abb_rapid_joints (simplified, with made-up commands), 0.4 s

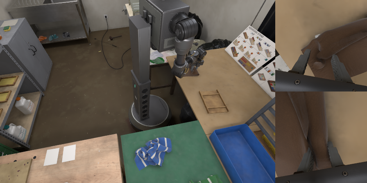R joints 5 -5 -27 91 21 -95 -68, 418 -86 857, 2 8 -100, 96 -28 0, 31. L joints 3 -8 -11 98 -23 -90 -22, 449 79 895, 18 -16 -97, -82 -57 -6, 50. Torso joints 945. Base. Camera -466 -912 1864, 21 60 -77, 93 -37 -4
T_ROB_R: MoveAbsJ [4.7,-4.6,-26.6,91.0,21.3,-94.5,-67.8], v10, fine, tool0;
T_ROB_R: g_MoveTo 30.7;
T_ROB_L: MoveAbsJ [3.1,-8.1,-11.5,97.8,-22.6,-90.4,-21.7], v10, fine, tool0;
T_ROB_L: g_MoveTo 50.1;
Set_torso [944.6];
Set_base [0.0,0.0,0.0];

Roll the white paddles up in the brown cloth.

T_ROB_R: g_MoveTo 26.5;
T_ROB_L: MoveAbsJ [3.5,-8.4,-14.9,97.3,-8.7,-92.0,-39.3], v40, fine, tool0;
T_ROB_L: g_MoveTo 54.1;
Set_base [0.2,0.0,0.0];
